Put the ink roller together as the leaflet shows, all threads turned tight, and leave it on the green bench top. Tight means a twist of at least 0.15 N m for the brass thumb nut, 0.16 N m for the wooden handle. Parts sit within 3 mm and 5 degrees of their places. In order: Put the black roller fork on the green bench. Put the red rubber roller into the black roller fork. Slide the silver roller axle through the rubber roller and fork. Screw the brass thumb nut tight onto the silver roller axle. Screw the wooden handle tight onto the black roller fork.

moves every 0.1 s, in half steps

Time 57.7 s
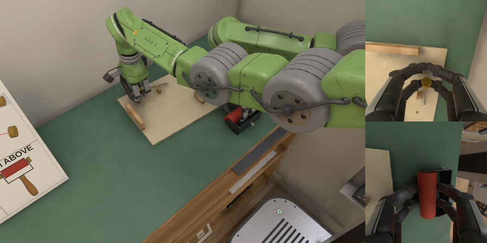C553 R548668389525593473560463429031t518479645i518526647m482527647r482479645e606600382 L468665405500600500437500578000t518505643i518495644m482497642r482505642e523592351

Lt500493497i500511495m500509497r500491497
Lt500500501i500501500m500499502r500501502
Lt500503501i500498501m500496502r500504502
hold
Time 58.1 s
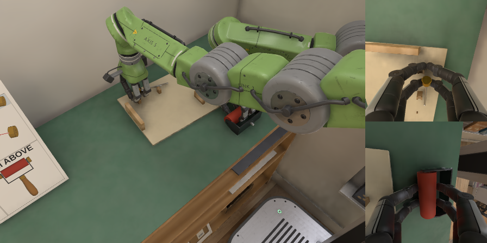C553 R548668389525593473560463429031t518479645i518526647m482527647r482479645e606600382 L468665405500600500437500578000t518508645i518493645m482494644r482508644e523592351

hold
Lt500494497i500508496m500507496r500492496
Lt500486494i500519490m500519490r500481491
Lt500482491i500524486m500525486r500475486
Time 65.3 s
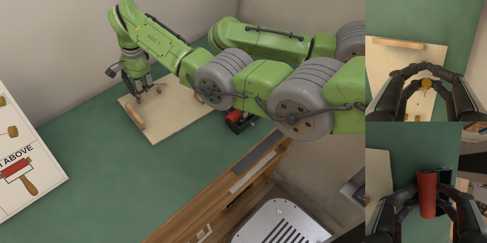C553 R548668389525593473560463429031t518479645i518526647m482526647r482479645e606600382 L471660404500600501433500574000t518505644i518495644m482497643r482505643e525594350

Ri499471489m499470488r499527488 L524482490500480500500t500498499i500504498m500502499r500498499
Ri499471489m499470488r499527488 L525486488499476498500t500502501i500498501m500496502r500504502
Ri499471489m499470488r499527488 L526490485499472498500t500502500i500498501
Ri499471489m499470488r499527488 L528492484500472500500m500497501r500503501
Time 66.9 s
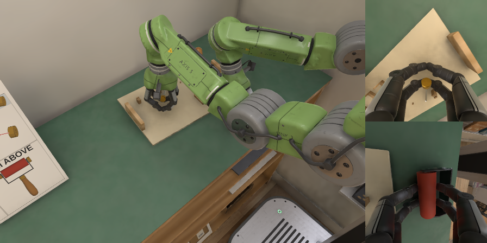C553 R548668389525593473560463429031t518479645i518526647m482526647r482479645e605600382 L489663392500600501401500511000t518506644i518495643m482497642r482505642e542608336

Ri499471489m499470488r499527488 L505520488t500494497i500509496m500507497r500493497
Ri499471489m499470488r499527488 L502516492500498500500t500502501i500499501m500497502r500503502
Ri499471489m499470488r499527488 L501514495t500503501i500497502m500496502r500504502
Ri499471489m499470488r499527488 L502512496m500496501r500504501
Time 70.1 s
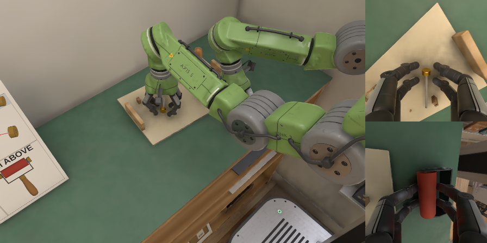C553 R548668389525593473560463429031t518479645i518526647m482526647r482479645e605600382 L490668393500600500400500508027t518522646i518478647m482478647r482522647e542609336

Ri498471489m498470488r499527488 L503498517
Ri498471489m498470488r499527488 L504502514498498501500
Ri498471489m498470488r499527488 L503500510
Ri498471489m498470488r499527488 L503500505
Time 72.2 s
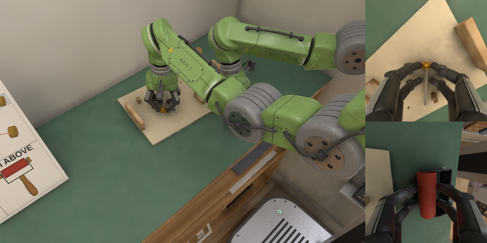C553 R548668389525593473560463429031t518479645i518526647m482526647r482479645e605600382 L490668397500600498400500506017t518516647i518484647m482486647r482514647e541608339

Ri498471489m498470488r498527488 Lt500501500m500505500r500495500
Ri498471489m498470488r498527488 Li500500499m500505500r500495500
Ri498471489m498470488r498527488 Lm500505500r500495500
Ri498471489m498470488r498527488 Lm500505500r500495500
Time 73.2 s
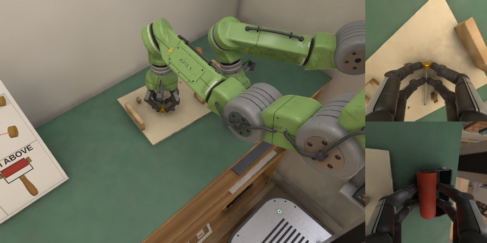C553 R548668389525593473560463429031t518479645i518526647m482526647r482479645e605600382 L490668397500600499400500506014t518515646i518486646m482492646r482508646e541608339

Ri498471489m498470488r498527488 Lm500518491
Ri498471489m498470488r498527488
Ri498471489m498470488r498527488
Ri498471489m498470488r498527488
Ri498471489m498470488r498527488
Ri498471489m498470488r498527488
Ri498471489m498470488r498527488
Ri498471489m498470488r498527488
Ri498471489m498470488r498527488
Ri498471489m498470488r498527488
Ri498471489m498470488r498527488
Ri498471489m498470488r498527488
Ri498471489m498470488r498527488
Ri498471489m498470488r498527488
Ri498471489m498470488r498527488
Ri498471489m498470488r498527488
Ri498471489m498470488r498527488 Li500519491r500482491
Ri498471489m498470488r498527488
Ri498471489m498470488r498527488 L502494499
Ri498471489m498470488r498527488 L502488499
Ri498471489m498470488r498527488 L502480499
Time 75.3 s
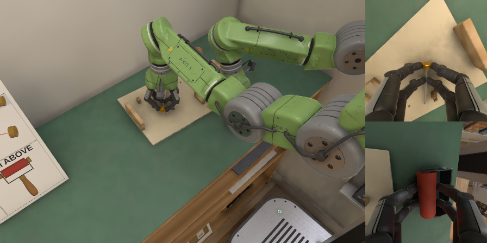C553 R548668389525593473560463429031t518479645i518526647m482526647r482479645e605600382 L490667397500600499400500506014t518515646i518486646m482492646r482508646e541607339

Ri498471489m498470488r498527488 L503470498
Ri498471489m498470488r498527488 L503462498
Ri498471489m498470488r498527488 L502462499t500487494i500520491m500512494r500487494
Ri498471489m498470488r498527488 L503470501i500519491m500515492r500485492
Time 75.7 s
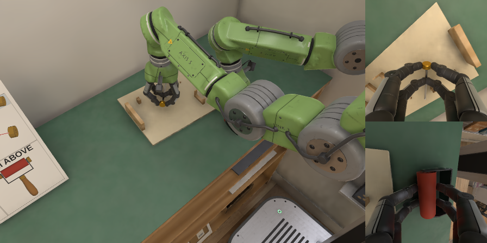C553 R548668389525593473560463429031t518479645i518526647m482526647r482479645e605600382 L490660397500600499400500506014t518515646i518486646m482495645r482505645e541606340

Ri498471489m498470488r498527488 L503480501
Ri498471489m498470488r498527488
Ri498471489m498470488r498527488 L502496499
Ri498471489m498470488r498527488
Ri498471489m498470488r498527488
Ri498471489m498470488r498527488
Ri498471489m498470488r498527488
Ri498471489m498470488r498527488
Ri498471489m498470488r498527488
Ri498471489m498470488r498527488
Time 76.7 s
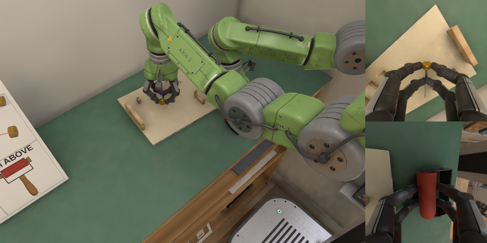C553 R548668389525593473560463429031t518479645i518526647m482526647r482479645e605600382 L490658397500600498400500506014t518515646i518486646m482495645r482506645e540605340

Ri498471489m498470488r498527488 L504496495500502500500
Ri498471489m498470488r498527488 L513496486502508499500
Ri498471489m498470488r498527488 L522496471505516497500
Ri498471489m498470488r498527488 L537494448507528496500e530532452
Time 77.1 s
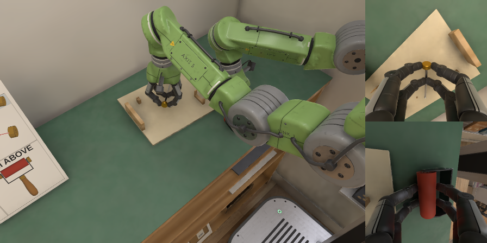C553 R548668389525593473560463429031t518479645i518526647m482526647r482479645e605600382 L493658393501600501401501515014t518515646i518486646m482495645r482506645e543606337

Ri498471489m498470488r498527488 L547492433510538494500e537536441
Ri498471489m498470488r498527488 L553492425510544494500e543534435
Ri498471489m498470488r498527488 L554492422510546494500
Ri498471489m498470488r498527488 L555494424512546493500
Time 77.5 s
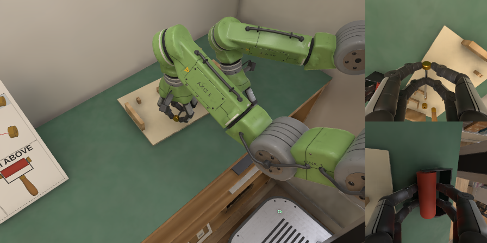C553 R548668389525593473560463429031t518479645i518526647m482526647r482479645e605600382 L504656377506599508411502545014t518515646i518486646m482495645r482506645e553614322

Ri498471489m498470488r498527488 L553496425513546495500
Ri498471489m498470488r498527488 L552496426513546495500
Ri498471489m498470488r498527488 L550502431511542496500
Ri498471489m498470488r498527488 L542518450508532498500
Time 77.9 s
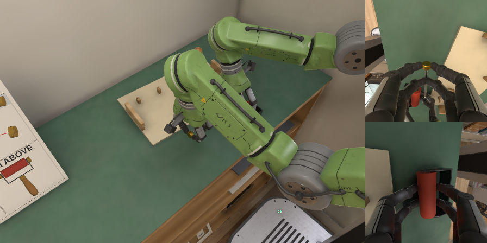C553 R548668389525593473560463429031t518479645i518526647m482526647r482479645e605600382 L514656363512598515429498570014t518515646i518486646m482495645r482506645e564617309

Ri498471489m498470488r498527488 L531532470506520499500e533512474
Ri498471489m498470488r498527488 L519544489502510499500
Ri498471489m498470488r498527488 L512546500
Ri498471489m498470488r498527488 L506532503
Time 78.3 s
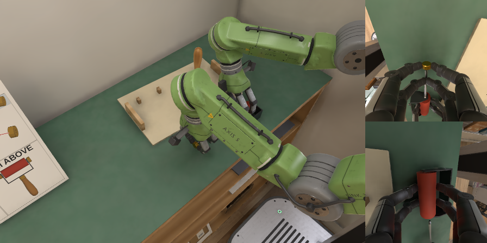C553 R548668389525593473560463429031t518479645i518526647m482526647r482479645e605600382 L517665361514598516434497575014t518515646i518486646m482495645r482506645e569620305

Ri498471489m498470488r498527488 L505516501
Ri498471489m498470488r498527488
Ri498471489m498470488r498527488
Ri498471489m498470488r498527488 L502498499
Ri498471489m498470488r498527488
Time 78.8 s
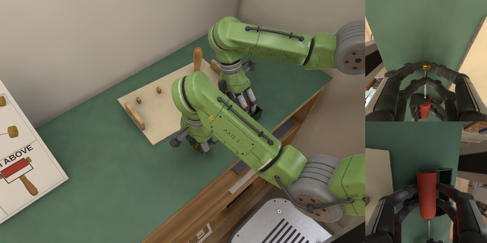C553 R548668389525593473560463429031t518479645i518526647m482526647r482479645e605600382 L518667361513598516434497575014t518515646i518486646m482495645r482506645e570621305

Ri498471489m498470488r498527488
Ri498471489m498470488r498527488
Ri498471489m498470488r498527488
Ri498471489m498470488r498527488
Ri498471489m498470488r498527488
Ri498471489m498470488r498527488
Ri498471489m498470488r498527488 L503498501502500499500
Ri498471489m498470488r498527488 L505500501
Ri498471489m498470488r498527488 L507500505
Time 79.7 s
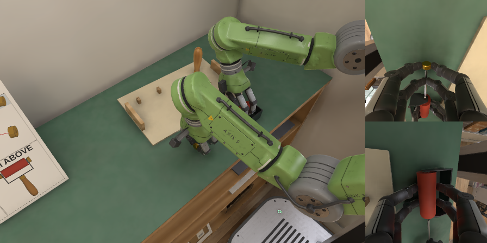C553 R548668389525593473560463429031t518479645i518526647m482526647r482479645e605600382 L518667361514598516434497575014t518515646i518486646m482495645r482506645e569621305

Ri498471489m498470488r498527488 L510500506
Ri498471489m498470488r498527488 L511500507
Ri498471489m498470488r498527488 L511500507502502499500
Ri498471489m498470488r498527488 L511500507
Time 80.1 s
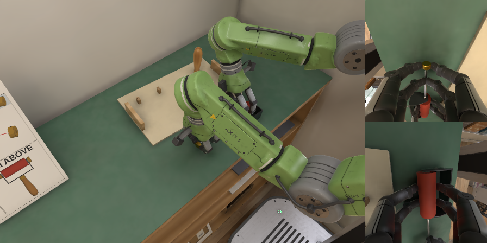C553 R548668389525593473560463429031t518479645i518526647m482526647r482479645e605600382 L520667363514598517434497575014t518515646i518486646m482495645r482506645e570621305

Ri498471489m498470488r498527489 L511498507
Ri498471489m498470488r498527489 L511498507
Ri498471489m498470488r498527488 L511498507
Ri498471489m498470488r498527488 L509498504
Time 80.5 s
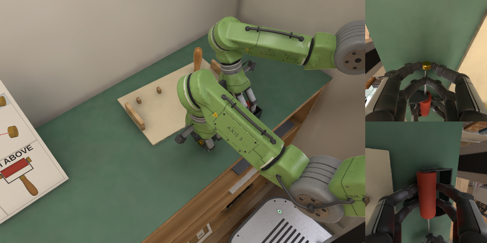C553 R548668389525593473560463429031t518479645i518526647m482526647r482479645e605600382 L521667364514597517434497575014t518515646i518486646m482495645r482506645e570621305

Ri498471489m498470488r498527488 L506498503
Ri498471489m498470488r498527488
Ri498471489m498470488r498527488
Ri498471489m498470488r498527488
Ri498471489m498470488r498527488
Ri498471489m498470488r498527488
Ri498471489m498470488r498527488
Rt501518493i498471489m498470488r498527488 L502500499
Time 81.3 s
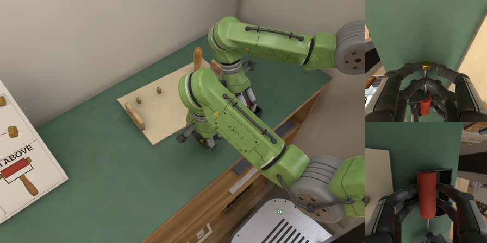C553 R548668389525593473560463429031t518479645i518526647m482526647r482479645e605600382 L522667365515597517434497575014t518515646i518486646m482495645r482506645e570621305

Ri498471489m498470488r498527488
Ri498471489m498470488r498527488
Ri498471489m498470488r498527488
Ri498471489m498470488r498527488
Ri498471489m498470488r498527488
Ri498471489m498470488r498527488
Ri498471489m498470488r498527488
Ri498471489m498470488r498527488
Ri498471489m498470488r498527488
Ri498471489m498470488r498527488
Ri498471489m498470488r498527488 L504498500
Ri498471489m498470488r498527488 L506498503
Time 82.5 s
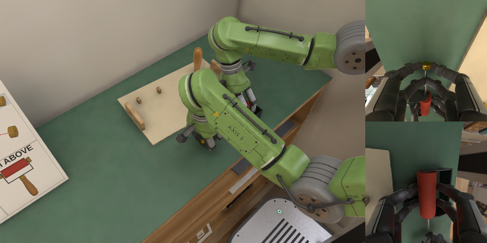C553 R548668389525593473560463429031t519479645i518526647m482526647r482479645e605600382 L522667365515597517434497575014t518515646i518486646m482495645r482506645e570621305

Ri498471489m498470488r499527488 L512498509
Ri498471489m499470488r499527488 L520498514
Ri499471489m499470488r499527488 L523498516
Rt499518493i499471489m499470488r499527488 L524498518
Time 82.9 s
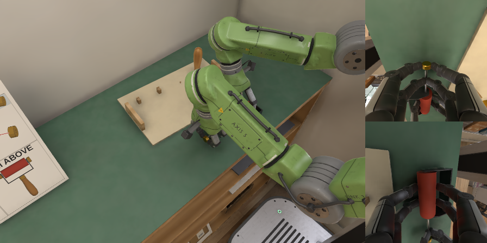C553 R548668389525593473560463429031t519479645i518526647m482526647r482479645e605600382 L526667368514598517434497575014t518515646i518486646m482495645r482506645e571621304

Ri499471489m499470488r499528488 L525498520
Ri499471489m499470488r499528488 L525498520
Ri499471489m499470488r499527488 L523498516t500494497i500510496m500508496r500492496
Ri499471489m499470488r499527488 L520498514t499500500i500501500m500501500r500499500
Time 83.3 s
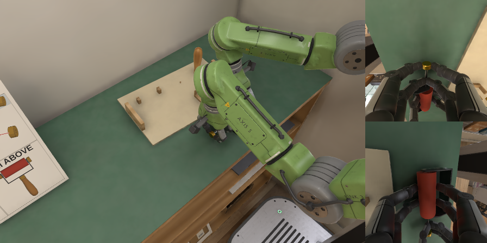C553 R548668389525593473560463429031t518479645i518526647m482526647r482479645e605600382 L531667372514598517434497575015t518516646i518486646m482495645r482506645e571621304

Ri499471489m499470488r499527488 L515498510t500501500i500499500m500499500r500501500
Ri499471489m499470488r499527488 L508500507t500501500i500498500m500499500r500501500
Ri499471489m499470488r499527488 Lt500502500i500498500m500498500r500502500
Ri499471489m499470488r499527488 Lt500502500i500498500m500498500r500502500
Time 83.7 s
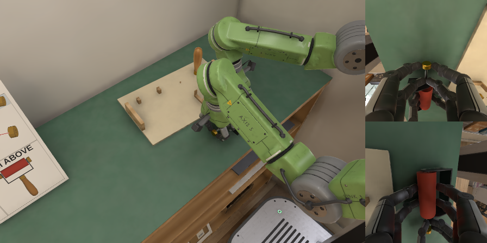C553 R548668389525593473560463429031t518479645i518526647m482526647r482479645e605600382 L532668373514597517434497575020t518518646i518483646m482492645r482508646e571621304

Ri499471489m499470488r499527488 L501498497498500501500t500506500i500495500m500489500r500510500
Ri499471489m499470488r499527488 L497498495t500504500i500496500m500488501r500512501
Ri499471489m499470488r499527488 L488498488496500505500t500502500m500489501
Ri499471489m499470488r499527488 L475500477490500511500t500499500
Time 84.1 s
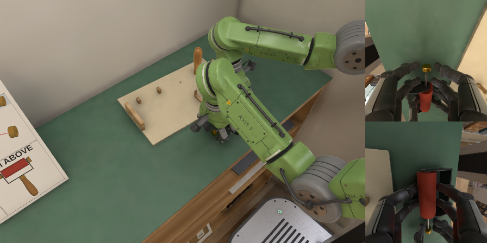C553 R548668389525593473560463429031t518479645i518526647m482526647r482479645e605600382 L530667371512598514434497575028t518523646i518479646m482481646r482519646e571621305

Ri499471489m499470488r499527488 L465500467485500514500r500503500
Ri499471489m499470488r499528488 L459500461481502516500
Ri499471489m499470488r499528488 L465500460483502515500m500499500
Ri499471489m499470488r499527488 L482500462488500512500
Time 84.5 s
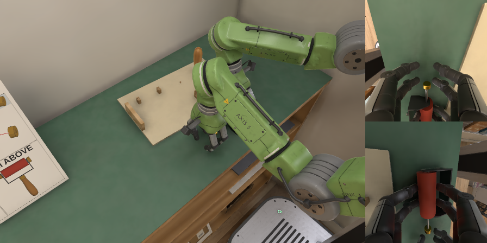C553 R548668389525593473560463429031t518479645i518526647m482526647r482479645e605600382 L521668363502600503435499576027t518522646i518479646m482479646r482521646e570621306

Ri499471489m499470488r499527488 L501500469492500507500
Ri499471489m499470488r499527488 L517500481
Ri499471489m499470488r499528488 L523498496
Ri499471489m499470488r499528488 L527498507
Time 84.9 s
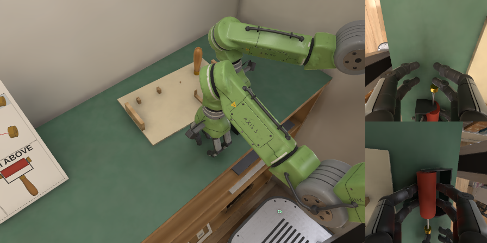C553 R548668389525593473560463429031t518479645i518526647m482526647r482479645e605600382 L524668360500600500435500576027t518522646i518479646m482479646r482521646e573621303

Ri499471489m499470488r499528488 L529498518
Ri499471489m499470488r499528488 L529500522
Ri499471489m499470488r499528488 L530500524
Ri499471489m499470488r499528488 L530500524
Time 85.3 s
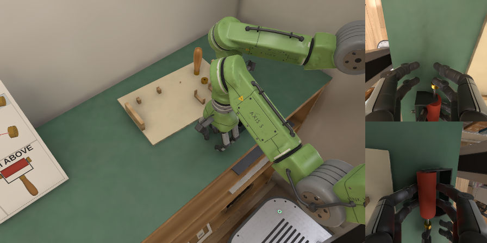C553 R548668389525593473560463429031t518479645i518526647m482526647r482479645e605600382 L530668365500600500435500576027t518522646i518479646m482479646r482521646e573621303

Ri499471489m499470488r499528488 L528500521
Ri499471489m499470488r499528487 L524498518
Ri499471489m499470488r499528487 L520498514
Ri499471489m499470488r499528488 L516498512
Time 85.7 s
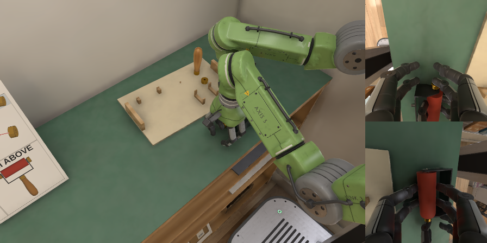C553 R548668389525593473560463429031t518479645i518526647m482526647r482479645e605600382 L535668369500600500435500576027t518522646i518479646m482479646r482521646e573620303

Ri498471489m499470488r499528488 L511498507
Ri498471489m499470488r499528487 L507498505
Ri498471489m499470488r499528487 L505500501
Ri498471489m499470488r499528487
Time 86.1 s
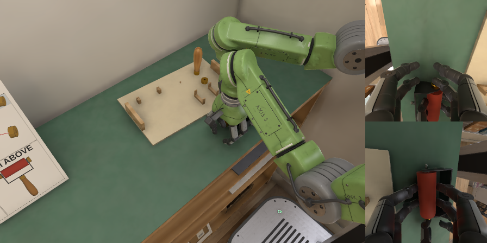C553 R548668389525593473560463429031t518479645i518526647m482526647r482479645e605600382 L536668370500600500435500576027t518522646i518479646m482479646r482521646e573620304

Ri498471489m498470488r499528487
Ri498471489m498470488r499528487 L503498501
Ri498471489m498470488r499528487
Ri498471489m498470488r499528487
Ri498471489m498470488r499528487
Ri498471489m498470488r499528487
Ri498471489m498470488r499528487
Ri498471489m498470488r498528487
Rt500510496i499483495m499483494r499516494
Rt500501500i500498500m500498500r500502500 Lr500501500
Rt500499500i500501500m500501500r500499500 Lr500501500
Rt500499500i500501500m500501500r500499500 Lr500501501
Rt500498500i500502500m500501500r500499500
Rt500498500i500502500m500502500r500498500
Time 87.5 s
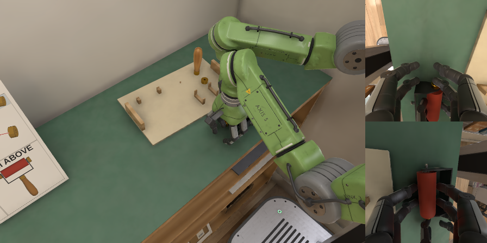C553 R548668389525593473560463429037t518476646i518529647m482529647r482476646e605600382 L536668370500600500435500576027t518522646i518479646m482479646r482522647e573620304

Rt500494500i500504499m500505499r500493500
Ri500503499m500504499
Ri500501500m500501500 L502500499
Lr500499499
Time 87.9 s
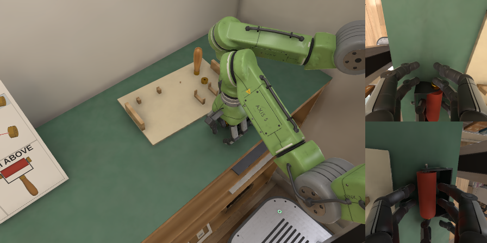C553 R548668389525593473560463429045t518470646i518531647m482532646r482470646e605600382 L536668370500600500435500576027t518522646i518479646m482479646r482522647e573620304

Rt500499500
Rt500499501r500499501
hold
R502496499
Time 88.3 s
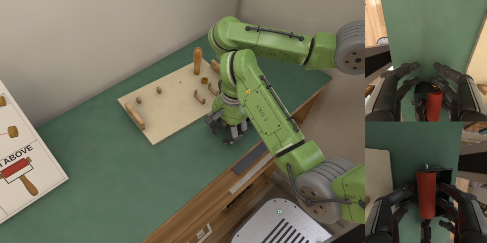C553 R548668389525593473560463429046t518469647i518531647m482531647r482469647e605600382 L536668370500600500435500576027t518522646i518479646m482479646r482521646e573620304

R499488503
R495474507
R491460512502504499500 L502496499i500501500m500501500r500499500
R486454520503510498500 L498494497t500495499i500509498m500509498r500491498
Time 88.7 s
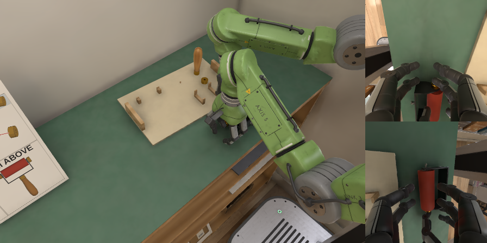C553 R547662391525593473558464427046t518469647i518531647m482531647r482469647e604597383 L536668370500600500435500576026t518522646i518479646m482479646r482521646e573620304

R480460530510526497500t500505500i500494500m500495500r500506500 L497484495t500489496i500517494m500517494r500483494
R474474538519548496500 L497468495t500484494i500522491m500522491r500478491
R470486548526566494500t500506500i500494500m500495500r500506500 L503456498t500503502i500494502m500494502r500506502
R469494555529576495500t500502500i500498500m500498500r500502500 L518452503
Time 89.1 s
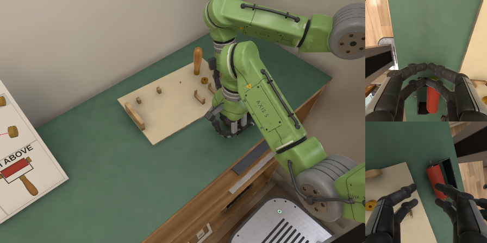C553 R540657401520596479525474407034t518475647i518525647m482526647r482474647e600592386 L536661369500600501435500576007t518514644i518491643m482490643r482510643e572618304

R469500558529582497500t500506499i500491498m500491498r500509498 L539460512
R469500558528586500500t500502500i500498500m500498500r500502500 L564476523m500494502r500506502
R469500558526588501500t500504499i500494499m500495499r500506499 L572490528501500502500
R466500557525588504500t500499500i500502500m500501500r500498500 L560498523
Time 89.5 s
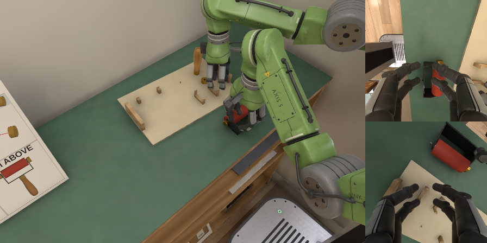C553 R533658414510599488463493407025t518479646i518520646m482522646r482479646e597589389 L548656374499600501435499576023t518520647i518481646m482481647r482519647e573615303

R466502557523586507500i500502500m500501500r500498500 L539498515
R468502553521584508500 L516500504
R473500546517572509500 L504500500
R481500532511550507500
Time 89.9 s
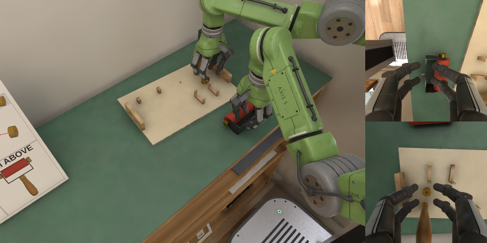C553 R526658425502600498419500441029t518477646i518522646m482523646r482477646e595587392 L551656375499600501435499576023t518520647i518481646m482480647r482520647e573615304

R489498518507530505500
R497500506
R501498502501504502500
hold
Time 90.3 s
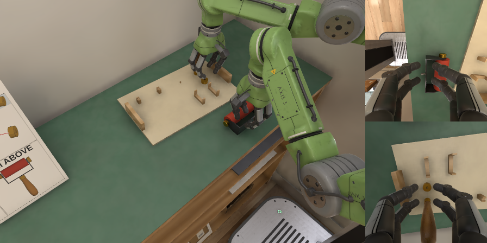C553 R525658426500600500414500449029t518477646i518522646m482523646r482477646e594587393 L551656375499600501435499576023t518520647i518481646m482480647r482520647e573615303

hold
hold
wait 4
R501508497500502500500t500504500i500496500m500497500r500504500
R500518496500504500500m500496500
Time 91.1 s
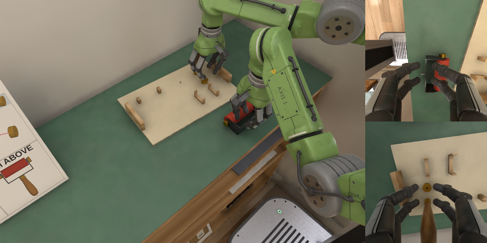C553 R525660426500600500414500450026t518479646i518521646m482522646r482479646e594587393 L551656375499600501435499576023t518520647i518481646m482480647r482520647e573615304

R500530496500504500500t500504500i500495500r500504500e496516500
R501538497500504500500t500500501i500499500m500500501r500501500e496522500 Le499502503
R501536497t500506499i500492498m500492498r500508498e497516502
R501526497t500501500i500499500m500499500r500501500
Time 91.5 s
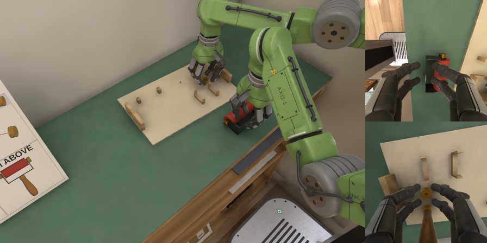C553 R524667426500600499412500452016t518484646i518516646m482517646r482484646e593591393 L551656375499600501435499576023t518520647i518481646m482480647r482520647e573615304

R502516499501500502500t500504499i500495499m500495499r500505499
R502510499t500498500i500503501m500502501r500498501
Rm500501501
R502500499t500498501
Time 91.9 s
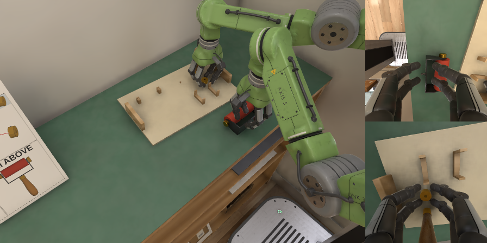C553 R524669426500600500412500452017t518483646i518516646m482516646r482484646e593592393 L551656375499600501435499576023t518520647i518481646m482480647r482520647e573615304

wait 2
Rt500504500i500496500m500496500r500504500
Rt500505500
R503500498m500495500
Rt500505500i500496500m500496500r500504500
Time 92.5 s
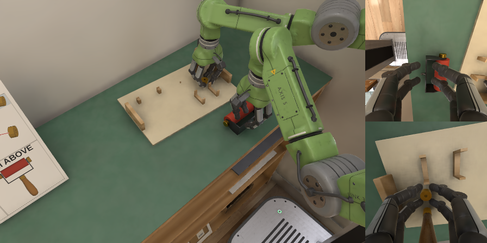C553 R524669426500600500412500452010t518487646i518513646m482513646r482486646e593592393 L551656375499600501435499576023t518520647i518481646m482480647r482520647e573615304

Rt500505500i500496500m500496500r500504500
R502500499t500505500i500496500m500496500r500504500
Rt500505500i500496500m500495500r500504500
Rt500505500i500496500m500495500r500504500
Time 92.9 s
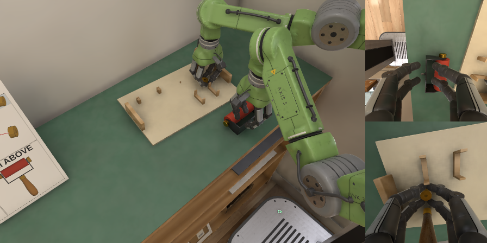C553 R524669426500600500412500452000t518493647i518509646m482509646r482490646e593592393 L551656375499600501435499576023t518520647i518481646m482480647r482520647e573615304

Ri500496500m500495500r500505500
Rt500501500i500499500m500499500r500501500
Rt500510495i500486493m500486493r500514493
Rt500520489i500472484m500472484r500527484
